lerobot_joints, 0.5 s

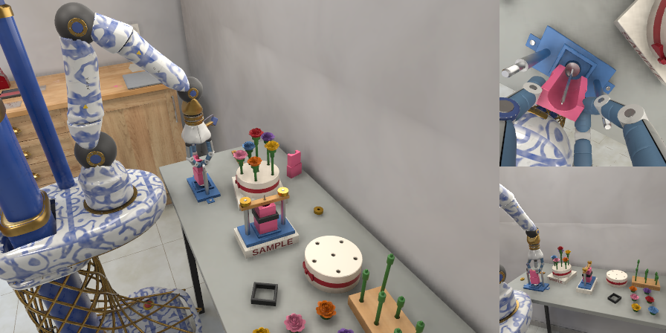R joints 7 2 4 135 0 44 87, 351 -17 120, -1 1 -100, -2 -100 -1, 29, tips 0 -55 153, 7 2 145, -5 3 144. Torso joints 536. Base. Camera 77 -1016 735, 35 77 -53, 90 -44 -5
{"j1.pos": 7.2, "j2.pos": 1.5, "j3.pos": 3.7, "j4.pos": 135.2, "j5.pos": 0.4, "j6.pos": 43.8, "j7.pos": 87.1, "grip.pos": 21, "thumb_x.pos": 0.0, "thumb_y.pos": -54.9, "thumb_z.pos": 152.6, "index_x.pos": 7.5, "index_y.pos": 2.4, "index_z.pos": 144.6, "middle_x.pos": -4.6, "middle_y.pos": 2.8, "middle_z.pos": 144.4, "t1.pos": 536.4, "forward.pos": 0.0, "left.pos": 0.0, "turn_left.pos": 0.0}

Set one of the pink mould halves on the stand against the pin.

{"j1.pos": 7.2, "j2.pos": 2.2, "j3.pos": 3.6, "j4.pos": 135.9, "j5.pos": 0.5, "j6.pos": 42.3, "j7.pos": 87.1, "grip.pos": 10, "thumb_x.pos": 0.0, "thumb_y.pos": -41.6, "thumb_z.pos": 152.9, "index_x.pos": -1.3, "index_y.pos": -8.9, "index_z.pos": 136.4, "middle_x.pos": 4.3, "middle_y.pos": -5.0, "middle_z.pos": 137.6, "t1.pos": 536.4, "forward.pos": 0.0, "left.pos": 0.0, "turn_left.pos": 0.0}
